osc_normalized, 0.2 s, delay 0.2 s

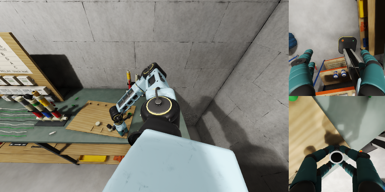R 320 -364 44, -1 0 -100, -86 51 1, 11, tips 19 -14 131, 19 14 131, -19 8 129, -19 -8 129. L 292 259 446, 0 0 -100, 0 -100 0, 112, tips 19 66 131, 19 -66 131, -19 -66 131, -19 66 131. Base. Head -74 43. Camera 75 -80 715, 20 -71 -68, -96 -27 0

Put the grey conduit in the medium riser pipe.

[0.000, -0.002, 0.144, 0.000, 0.000, 0.000, 1.00, 0.000, 0.000, 0.000, 0.000, 0.000, 0.000, 0.000, 0.006, 0.006, 0.000, 0.000, 0.000, 0.000, 0.000, 0.000, 0.000, 0.000, 0.000, -1.00, 0.000, 0.000, 0.000, 0.000, 0.000, 0.000, 0.000, 0.000, 0.000, 0.000, 0.000, 0.000, 0.000, 0.000, 0.000, 0.000, 0.000]
